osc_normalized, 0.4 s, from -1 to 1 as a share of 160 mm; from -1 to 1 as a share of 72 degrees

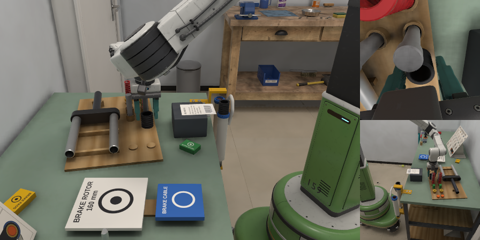R 556 -299 51, 0 0 -100, -97 24 0, 51. Base. Camera 840 590 558, -36 -79 -49, -91 42 0

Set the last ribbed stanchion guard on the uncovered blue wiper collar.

[0.001, -0.003, -0.015, 0.000, 0.000, 0.000, 0.37, 0.000, 0.000, 0.000]
